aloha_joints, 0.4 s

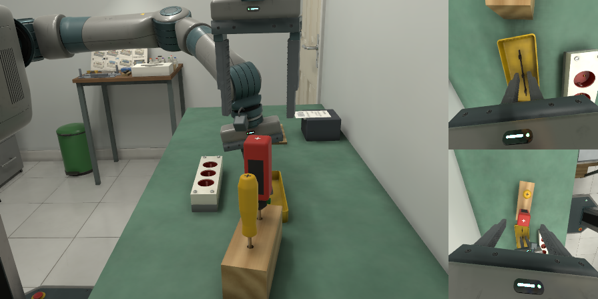R joints 119 29 -116 72 -63 88 -40, 714 -239 278, 1 0 -100, -98 22 -1, 94. L joints 94 2 -110 66 93 -69 156, 729 -52 29, 17 0 -99, -99 -1 -17, 22. Torso joints 646. Base. Camera 697 -825 443, -6 93 -37, 100 5 -4
[1.639, 0.028, -1.928, 1.156, 1.615, -1.196, 2.716, 0.17, 2.071, 0.498, -2.019, 1.250, -1.103, 1.529, -0.704, 0.73, 0.646, 0.000, 0.000, 0.000]

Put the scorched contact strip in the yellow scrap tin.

[1.655, 0.030, -1.923, 1.162, 1.627, -1.207, 2.714, 0.17, 2.072, 0.498, -2.019, 1.250, -1.103, 1.529, -0.704, 0.73, 0.646, 0.000, 0.000, 0.000]
